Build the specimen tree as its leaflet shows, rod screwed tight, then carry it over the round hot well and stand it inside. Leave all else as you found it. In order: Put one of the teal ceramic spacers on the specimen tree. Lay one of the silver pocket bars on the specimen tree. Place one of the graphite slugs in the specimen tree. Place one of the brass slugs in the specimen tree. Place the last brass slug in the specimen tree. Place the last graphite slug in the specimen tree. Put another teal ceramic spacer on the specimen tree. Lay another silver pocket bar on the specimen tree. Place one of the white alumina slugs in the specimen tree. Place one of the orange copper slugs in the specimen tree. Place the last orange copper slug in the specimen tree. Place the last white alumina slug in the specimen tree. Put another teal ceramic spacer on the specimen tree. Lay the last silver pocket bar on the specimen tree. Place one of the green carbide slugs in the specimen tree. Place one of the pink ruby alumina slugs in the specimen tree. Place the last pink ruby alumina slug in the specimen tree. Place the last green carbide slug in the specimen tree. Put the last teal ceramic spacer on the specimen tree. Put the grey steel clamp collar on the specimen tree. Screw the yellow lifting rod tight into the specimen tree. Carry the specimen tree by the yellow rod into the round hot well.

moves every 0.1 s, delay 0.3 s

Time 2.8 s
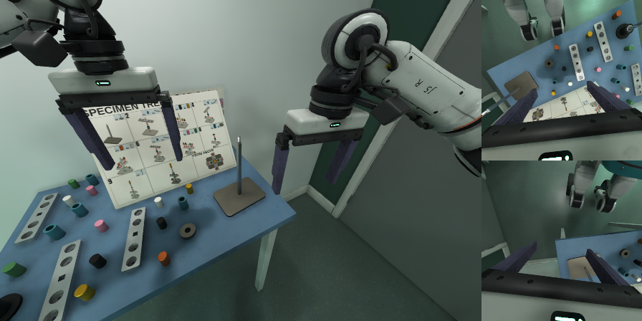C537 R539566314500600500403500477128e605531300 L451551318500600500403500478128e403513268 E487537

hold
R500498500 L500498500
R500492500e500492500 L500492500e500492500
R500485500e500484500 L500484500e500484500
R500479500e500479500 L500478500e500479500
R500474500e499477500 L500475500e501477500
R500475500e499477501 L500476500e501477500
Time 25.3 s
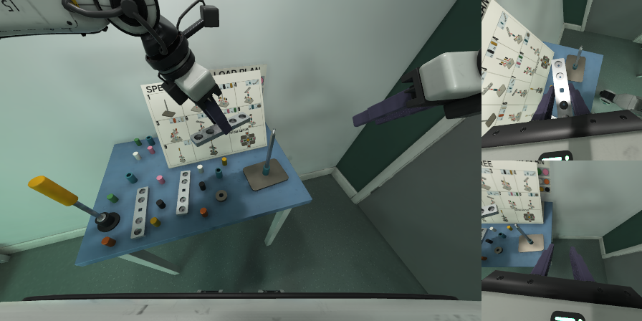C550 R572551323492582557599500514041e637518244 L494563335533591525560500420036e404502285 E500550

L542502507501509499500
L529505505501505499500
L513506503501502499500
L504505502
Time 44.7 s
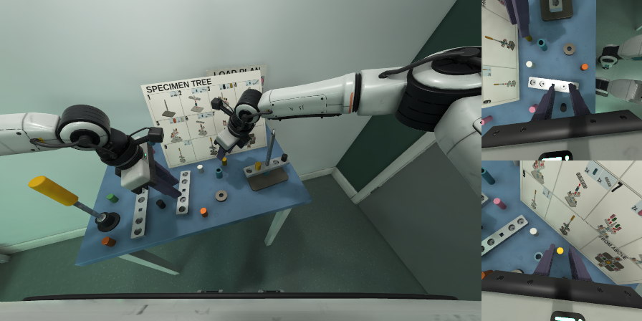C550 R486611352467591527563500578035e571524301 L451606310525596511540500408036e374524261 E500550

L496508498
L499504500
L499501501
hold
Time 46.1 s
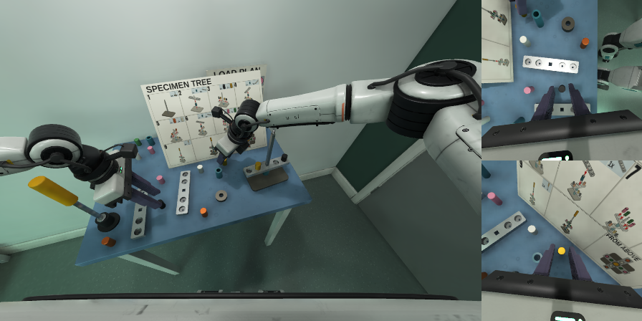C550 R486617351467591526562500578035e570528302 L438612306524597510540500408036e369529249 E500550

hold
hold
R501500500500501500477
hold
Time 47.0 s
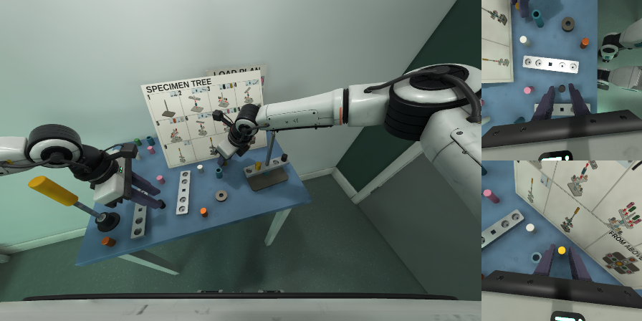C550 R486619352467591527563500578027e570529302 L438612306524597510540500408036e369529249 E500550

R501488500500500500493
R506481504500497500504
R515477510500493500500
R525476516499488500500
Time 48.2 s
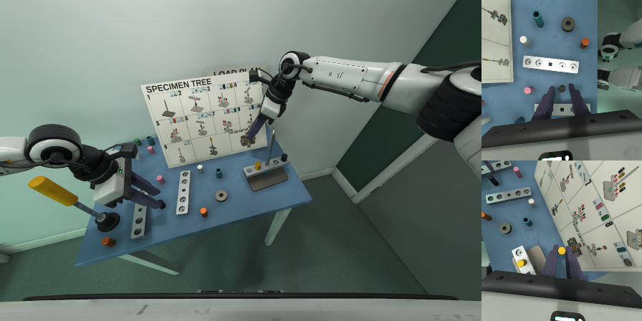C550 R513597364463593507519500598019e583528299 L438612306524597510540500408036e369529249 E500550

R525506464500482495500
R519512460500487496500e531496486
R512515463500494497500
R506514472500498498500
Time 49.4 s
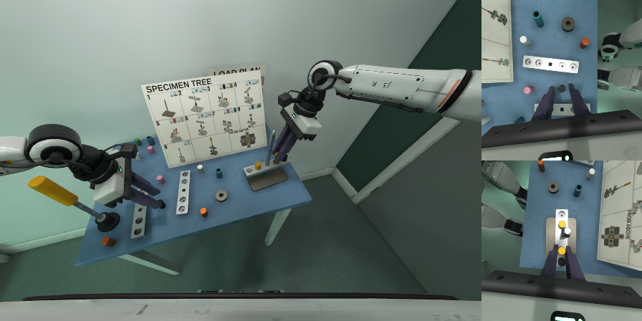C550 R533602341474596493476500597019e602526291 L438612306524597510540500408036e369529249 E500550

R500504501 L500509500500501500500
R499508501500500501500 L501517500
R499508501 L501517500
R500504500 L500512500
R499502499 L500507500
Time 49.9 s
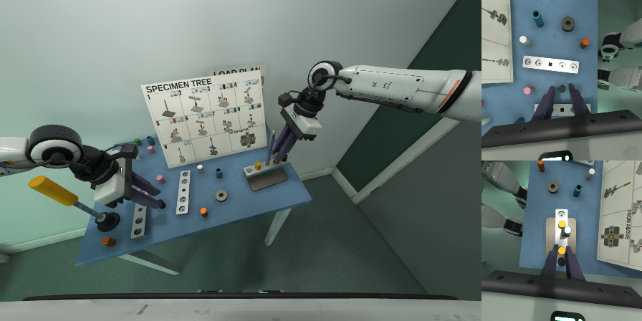C550 R533602341473596493476500597019e602527291 L438614306524597510539500408036e369529250 E500550

R498502499500500501500 L500503500
R499502500499500504500
R501502501498500508500
R503504501497500511500
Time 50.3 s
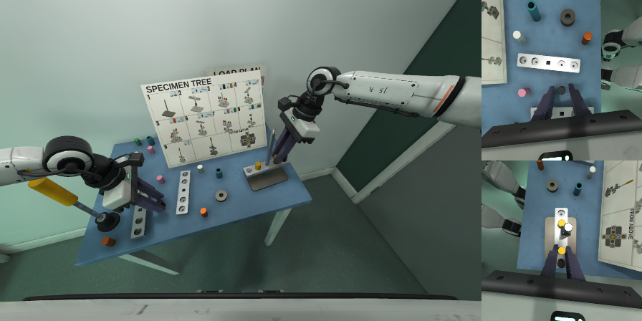C550 R533605341473596493476500597019e602528291 L439619306524597510539500408036e370530252 E500550

R503505501497500512500
R502503500498500509500
R501501500498500505500
hold
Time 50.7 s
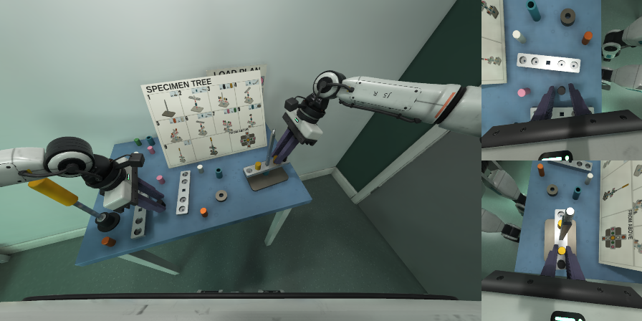C550 R533606341462592491476500597019e605532290 L439620306524597510539500408036e370531252 E500550

hold
hold
R500501500500500500522 L500500500500500500477
hold
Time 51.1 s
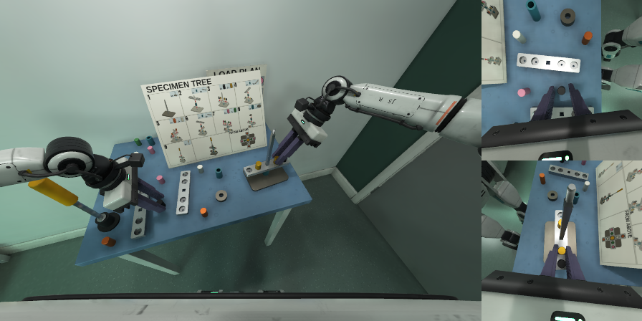C550 R534607341454588488476501597019e607536288 L439620306524597510539500408036e370531251 E500550

hold
hold
hold
hold
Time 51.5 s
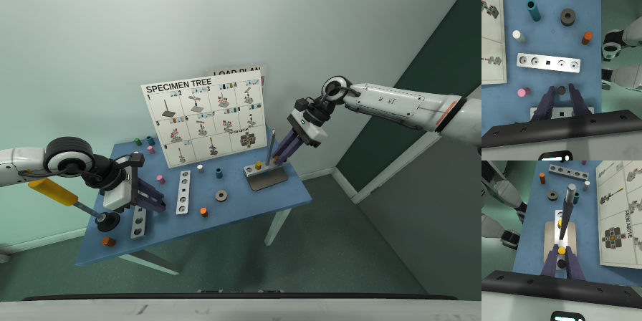C550 R534607341454588488476501597027e607536288 L439620306524597510539500408036e370531251 E500550

R500496500 L500496500500500500493
R500488500 L500488500500500500504
R500483504500501499500 L505484502
R499483511500502499500 L515484506500500499500e505490512
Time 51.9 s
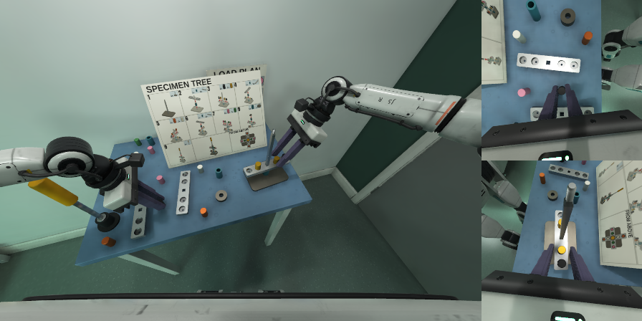C550 R534607341454588488476501597041e607536288 L439619306524597510539500408018e370530251 E500550

R498487523501503499500 L528486511501500498500
R496493537501504497500 L541486516501500497500
R496500542501505497500 L549487519501499496500
R496508539501505497500 L552486521502498496500
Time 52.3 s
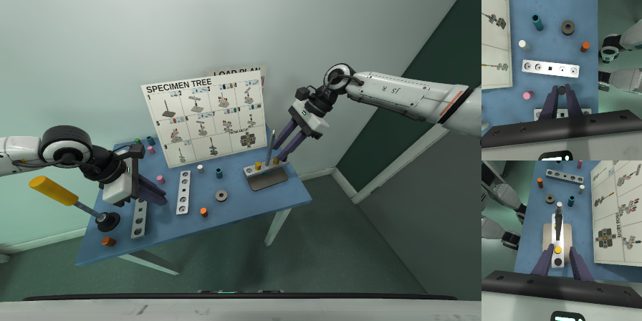C550 R534600345455588489478501598041e606533289 L443613308525596511539500408018e370528253 E500550

R498512528 L553485519502498496500e531490539
R499511514501501499500 L553485519501498497500e535489538
R500508506 L553486520501498497500e537491535
R501505502 L553487519502498497500e538493531
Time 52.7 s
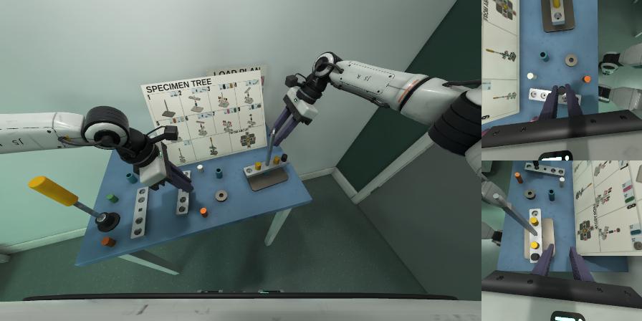C550 R532601362458590492485501599041e591533297 L465607316529595513541500409018e380524270 E500550

R500502501 L553488519502498496500e539494527
L553490519502498496500e539497524
L548494517502498497500
L539500513502498498500
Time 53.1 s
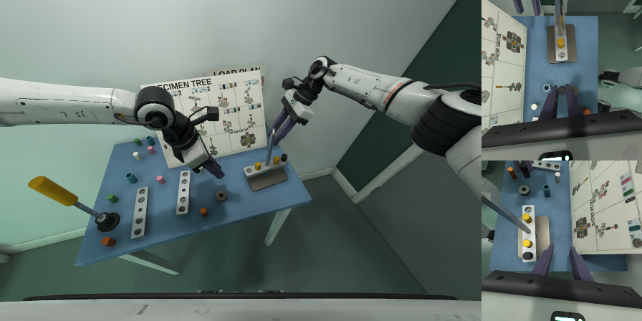C550 R532604364458590493485500599041e586535299 L489601325532593515544499410018e397520286 E500550

L526504509
L512507505501499499500
L504507502
hold
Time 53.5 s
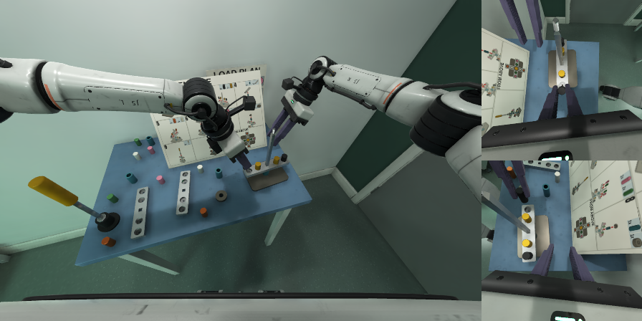C550 R532604364458591493485500599041e586535299 L509599331535592518546499411018e414520296 E500550

L500501500
hold
hold
hold
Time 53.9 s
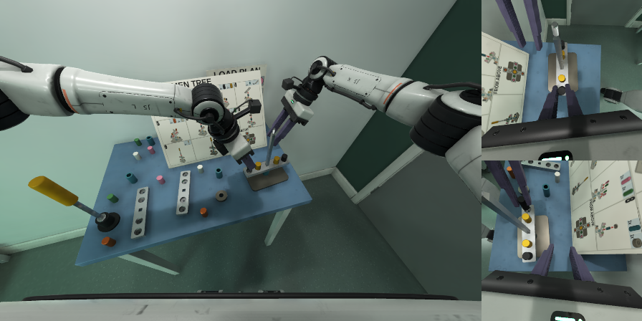C550 R532604364458591494485500599041e586535299 L511602332536592518547500412018e417521297 E500550

L500505500
L500509500
L500508500
L499505500
L498503500
L498502499
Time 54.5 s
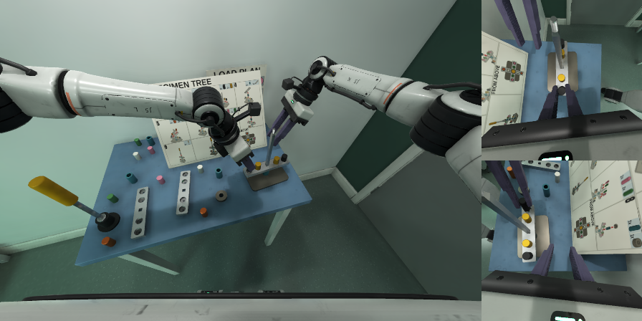C550 R532604364458591494485500599041e586535299 L511604332536592518547499412018e418522297 E500550

L500502499498501503500
L501503500497501506500
L501505501497500506500
L501507501498500504500
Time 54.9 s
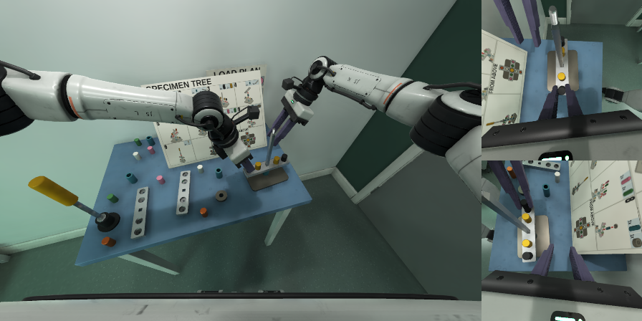C550 R532604364458591494485500599041e586535299 L510605332536592518547500412018e417523297 E500550

L500505501
L500503500
hold
L500501500
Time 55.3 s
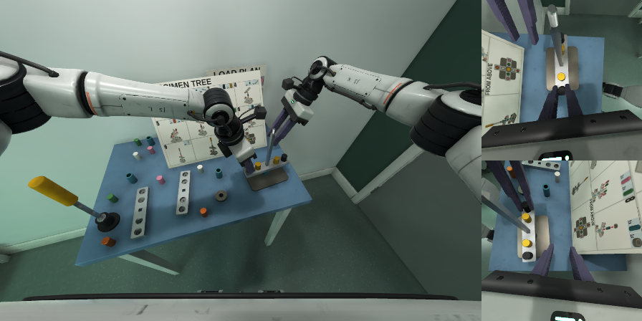C550 R532604364458591494485500599041e586535299 L511607332528595514546499411018e423523299 E500550

hold
hold
L500500500499500500533
hold
hold
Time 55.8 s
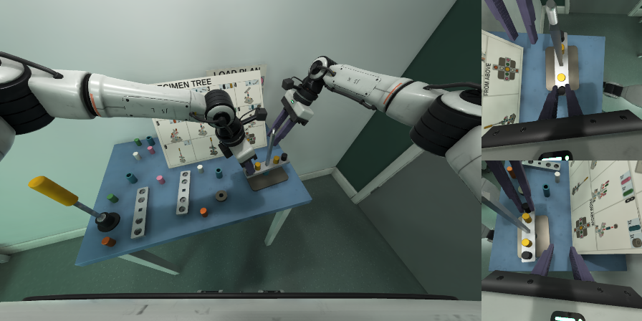C550 R532604364458591494485500599041e586535299 L511608332528595514546499411018e423524299 E500550

hold
hold
hold
R499499500 L500496500
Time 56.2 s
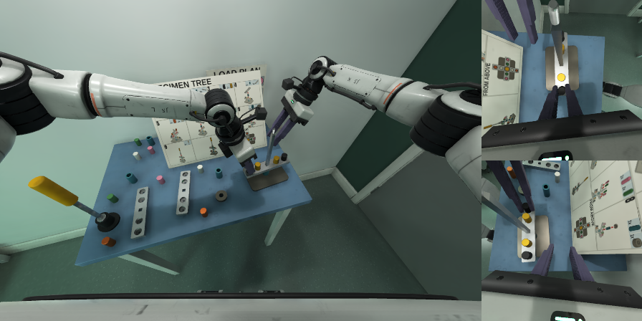C550 R532604364458591494485500599041e586535299 L511608332528595513546498411024e423524299 E500550

R496495500 L500488500
R489493500500501500500 L497484500501498500500
R480495500 L492485499501494500500
R470498499500502500500 L483490497500488499500
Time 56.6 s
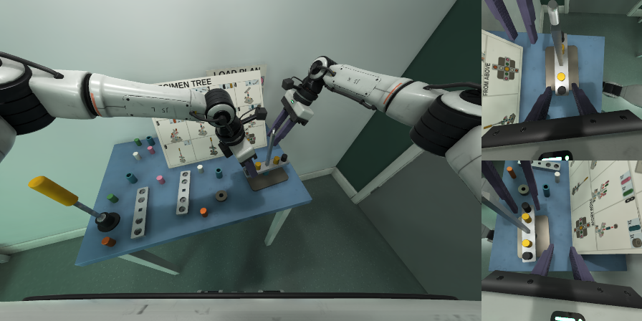C550 R532604364458591494485500599041e586535299 L511607332528595513546499411051e423524299 E500550

R461501497 L472496496501481498500
R457503492501502500500e485496504 L463501494502476498500e473488487
R457503487501502500500 L458504492502474499500
R459502482500502500500 L456507490501474499500
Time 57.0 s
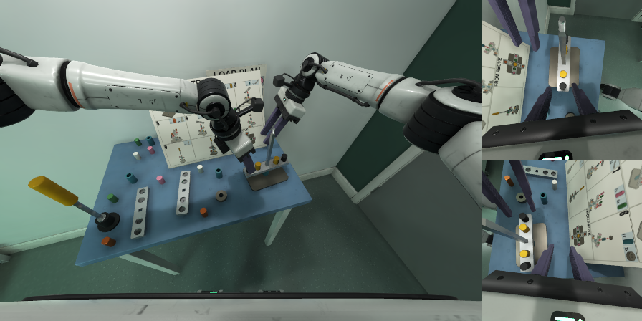C550 R523602364458590494487500599041e582534300 L507601332527595517555499416051e419519297 E500550

R461503477 L454510489501474499500
R464503472 L453511489502474499500
R468503468 L454512489502474500500e474506484
R472504467 L455513489502474500500e481507486
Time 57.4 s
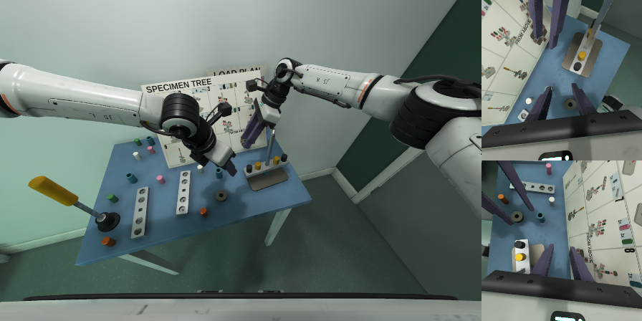C550 R504603359458591496490500600041e576533301 L489603328521593529582499443051e405516291 E500550

R475505468 L457514491503473500500e483509488
R479508474 L462514492502474500500e489511492
R484511482 L469515493501478501500e493511496
R490512489 L478514496501485501500e496509498
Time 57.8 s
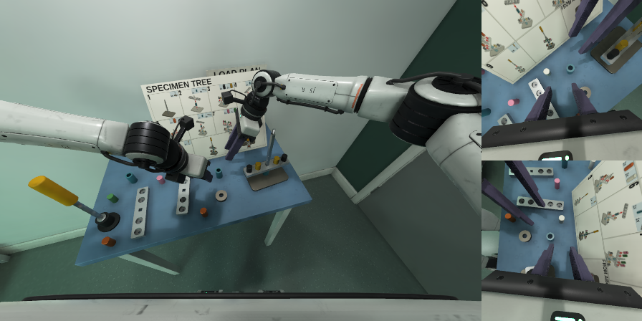C550 R489605345458591496490500600041e575531301 L468608323509592539598499480051e394519283 E500550

R495510495 L488512498500492501500
R498506499 L496508499
R500503501 L499505500
hold
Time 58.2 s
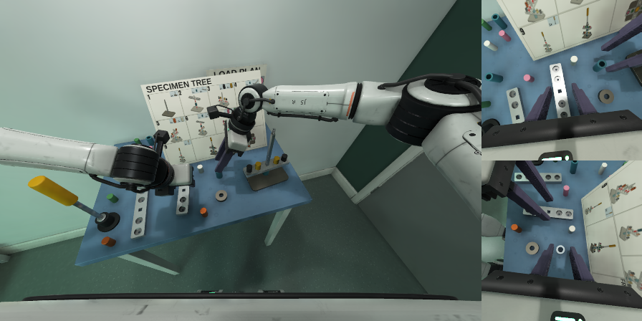C550 R482609336458591496490500600041e573532301 L454614320495591542599499512051e389523280 E500550

R500500500 L500501500500500500500
hold
hold
hold
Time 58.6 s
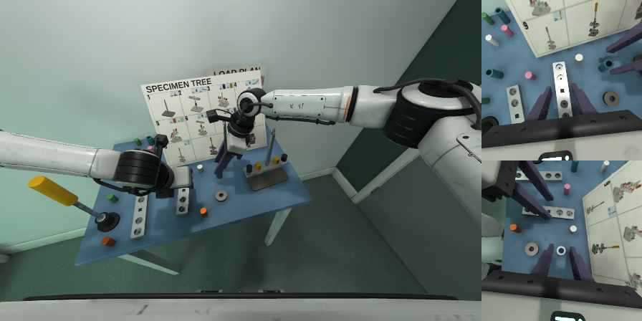C550 R482611336458591496490500600041e573533302 L453617320494591542599500515051e389525281 E500550

R500510500
R499520500
R499520499500499500500
R500513500
R500508500
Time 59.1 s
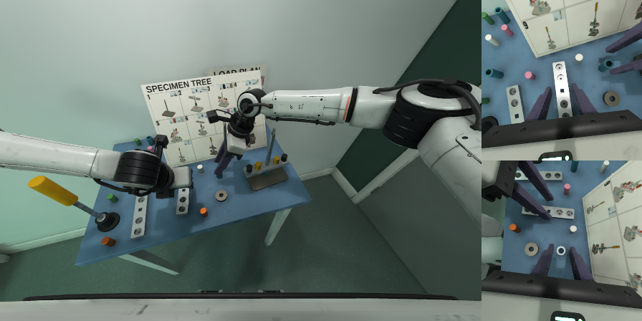C550 R482612336458591496490500600041e573534302 L453617320494591542599500515051e389525281 E500550

R500504500
hold
hold
R500500500500500500474
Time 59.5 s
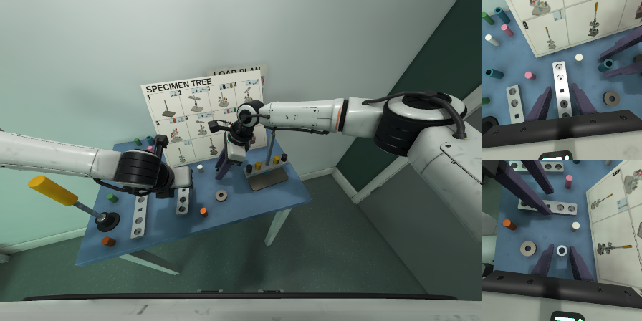C550 R481619336458591495489500599041e572538302 L453617320494591542599500515051e389525281 E500550

hold
hold
hold
hold
hold
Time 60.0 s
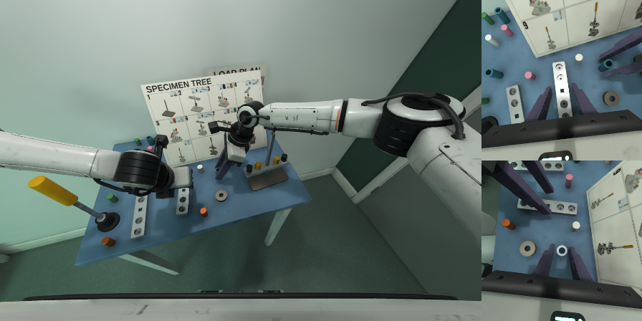C550 R481619336458591495489500599026e572538302 L453617320494591542599500515051e389525281 E500550

R500498500
R501490500
R503479501
R511466502500501500500
R520456502
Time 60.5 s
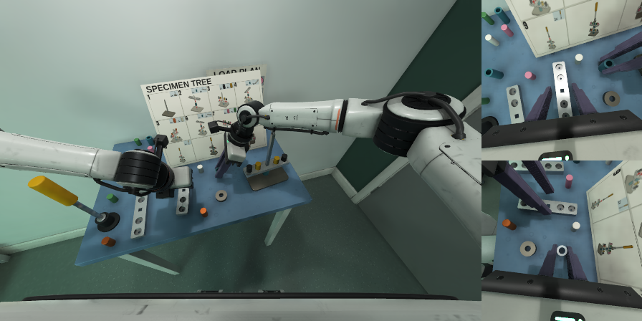C550 R481619336458591495489500599023e572538302 L453617320494591542599500515051e389525281 E500550

R528451503500502500500e528472493
R533452502499503500500e530471490
R534452502499503500500
R535452502499502500500
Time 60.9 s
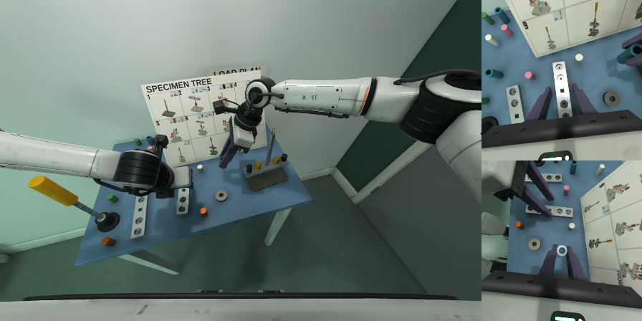C550 R488602337458591497491499600023e578530301 L453617320494591542599500515051e389525281 E500550

R536453501499502499500
R537454501499503499500
R537456500499504500500
R536461500500504500500
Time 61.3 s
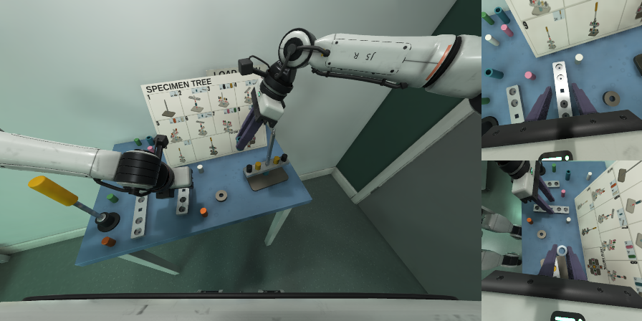C550 R503581338457590499496500600023e591518295 L453617320494591542599500515051e389525281 E500550

R532473500500503499500
R525485500499503499500
R515496501499502500500
R506503501
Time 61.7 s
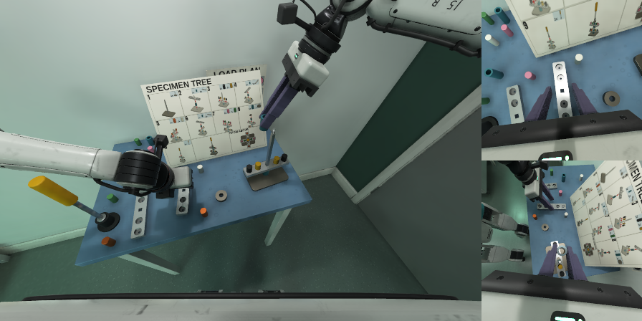C550 R519562338458591501501499600023e602511288 L453617320494591542599500515051e389525281 E500550

R502505500e501499499
hold
hold
R500500500
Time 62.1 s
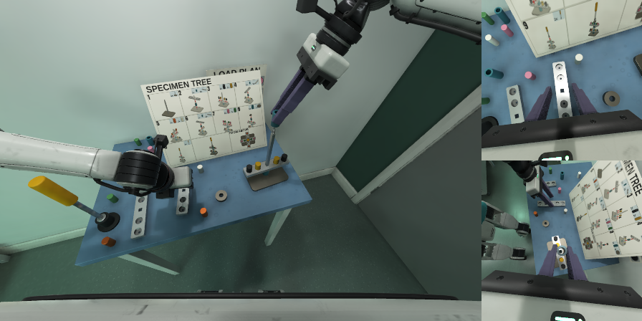C550 R525561338458591501504500600023e606511285 L453617320494591542599500515051e389525281 E500550

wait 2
R499504500 L500506499
R499509500 L500512499
R500512500 L500512500
R500513500 L500509500
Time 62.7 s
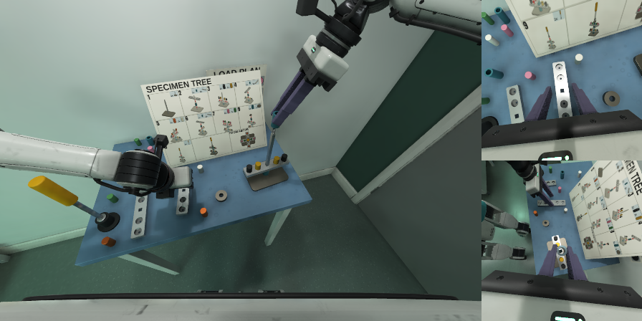C550 R525561338458591501504500600023e607510285 L453617320494591542599500515051e389525281 E500550

R500513500 L501505500
R500513500
R500517500 L500501500
R500522500
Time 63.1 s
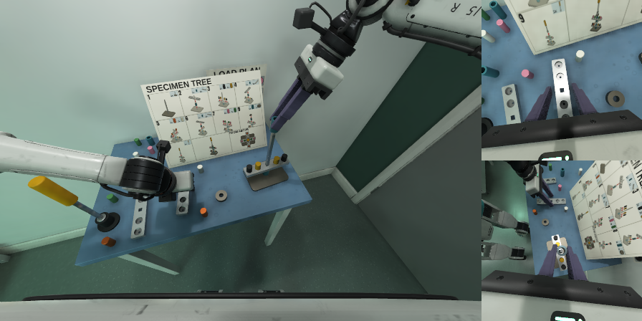C550 R525566338458591501504500600023e607513285 L453622320494591542599500515051e390528282 E500550

R500529500
R500534500
R500536500e502512501
R501536500
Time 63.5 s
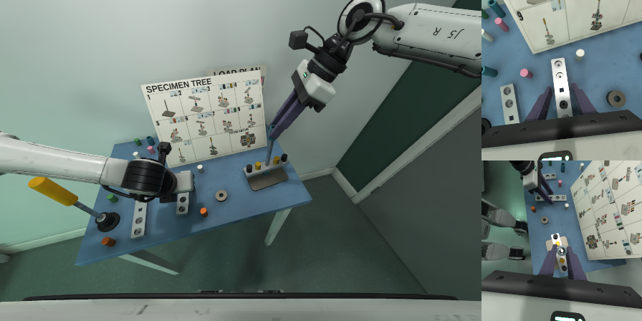C550 R525574338458591501503500600023e608516286 L453622320494591542599500515051e390528282 E500550

R500534500
R500533500
R500528500
R500521500
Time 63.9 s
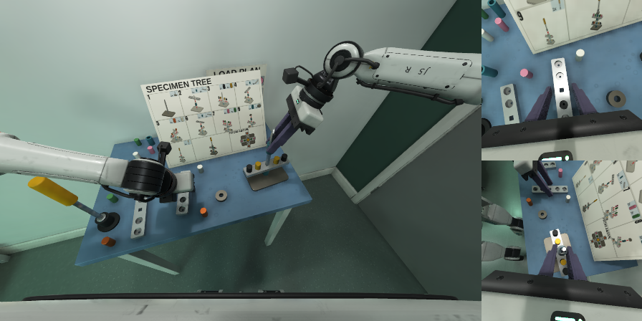C550 R525590338458591501504501600023e609522286 L453622320494591542599500515051e390528282 E500550

R500513500
R500507500
R500503500
R500501500
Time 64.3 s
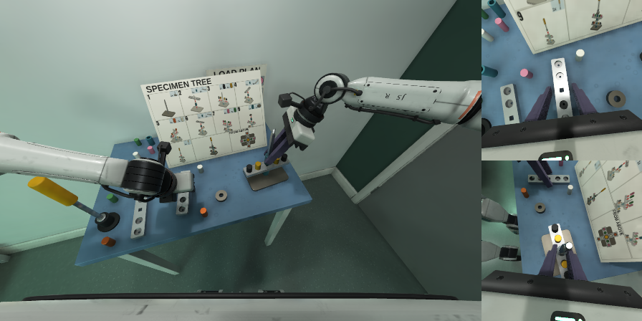C550 R525602338458591501503500600023e608528287 L453622320494591542599500515051e390528282 E500550

hold
R500500500
hold
hold
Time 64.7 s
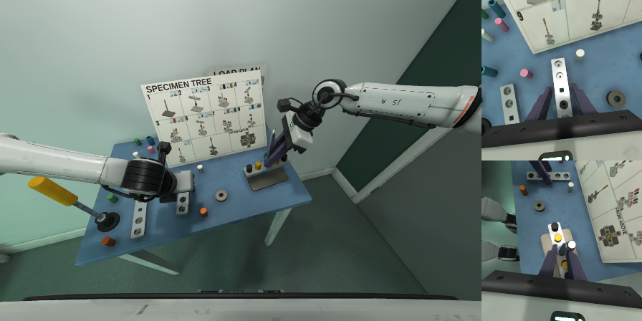C550 R525604338458591501504500600023e608529288 L453622320494591542599500515051e390528282 E500550

R500500500500500500512 L500500500500500500473
hold
hold
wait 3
R500496500 L500495500
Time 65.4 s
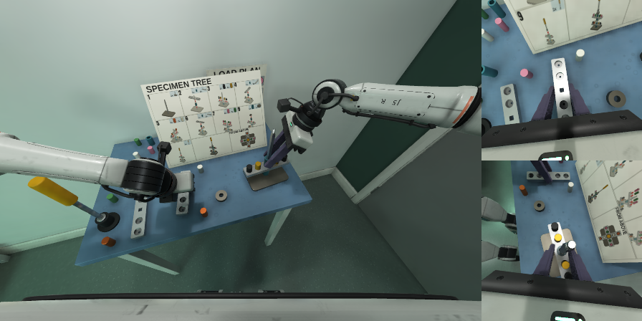C550 R525604338458591501504500600035e608529288 L453622320494591542599500515035e390528282 E500550

R500489500 L501486500
R503486500 L507476502e505484502
R508488500500500499500 L517469505500499500500
R518492502500501498500 L529465508500497500500
R529495507500502496500 L538464509500496500500
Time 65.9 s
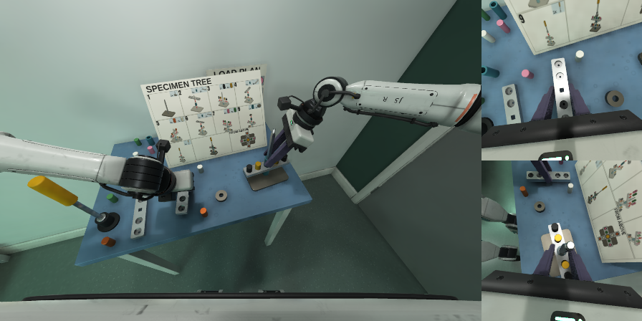C550 R525602338458591501504500600035e608528287 L453619320494591542599500515036e390527281 E500550

R534497515500504494500 L543463510500496500500
R531500525499507493500e495493503 L545463511501496500500e543478519
R525503535499509493500e484494511 L545463510501496500500e543477515
R518504544499509493500 L544462510500496500500
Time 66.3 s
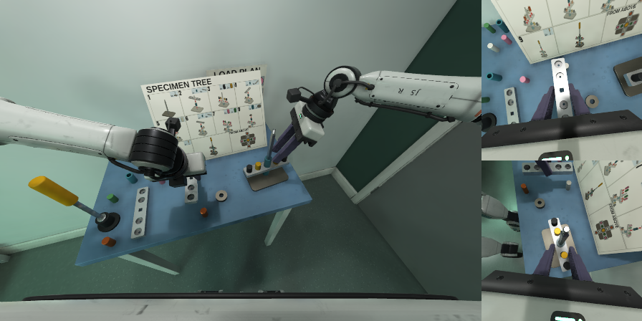C550 R533598339461592502505500600035e611526285 L465605323493591541598500518036e400519288 E500550

R513506542499508494500 L543462510500496500500
R509509533500507496500 L543463510501496500500
R506510521501504498500 L545464511501496499500
R503510510501502499500 L546464512501496499500
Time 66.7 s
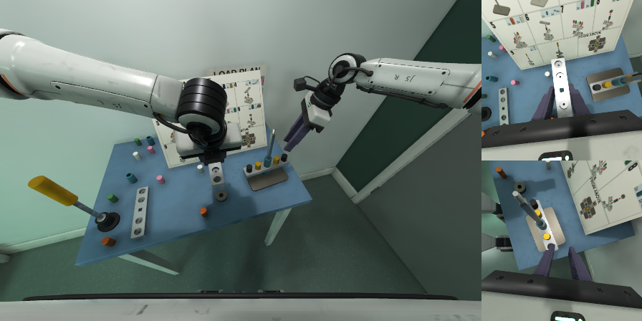C550 R544599354471596504517501599035e605524289 L485588328489591540597500525036e419509295 E500550

R501508504 L545467512501496500500
R500505501 L545471513501497500500
R500502500 L541478514501497499500
L533489512501498499500
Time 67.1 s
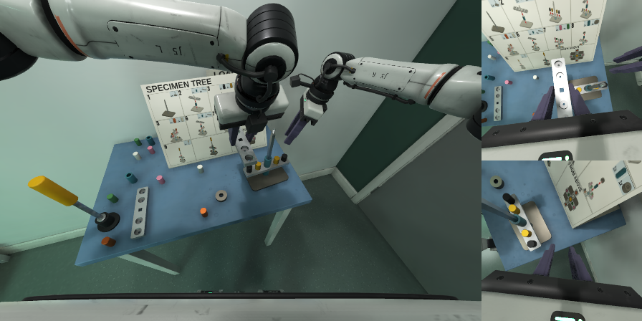C550 R547603364475597506524501597035e597527294 L505572332487591539595500532036e440503296 E500550

L522498509
L511505505
L503506503
L500504502
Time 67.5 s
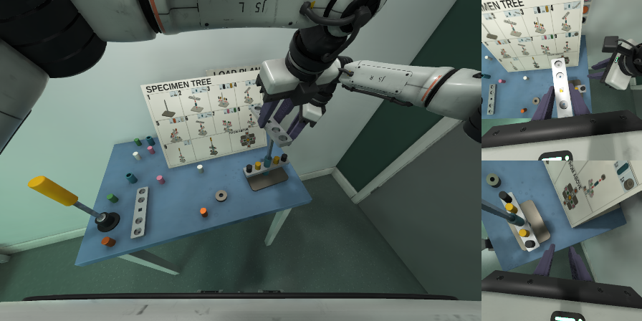C550 R547604365475597506524500597035e597528294 L523562337485591538593501536036e460502294 E500550

hold
hold
hold
L500504500
